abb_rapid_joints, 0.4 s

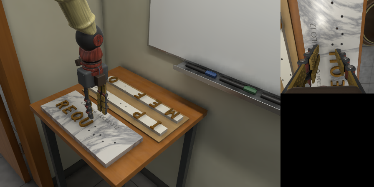R joints 12 33 33 92 0 23 94, 558 -114 83, -1 0 -100, -96 27 1, 39. Torso joints 318. Camera 17 -576 633, 73 38 -56, 48 -88 2
MoveAbsJ [12.2,32.8,33.3,91.5,-0.4,22.6,93.8], vmax, fine, tool0;
g_MoveTo 39.1;
Set_torso [317.9];

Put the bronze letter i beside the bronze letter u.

MoveAbsJ [19.6,39.2,28.7,82.0,-0.6,30.3,86.5], vmax, fine, tool0;
g_MoveTo 62.1;
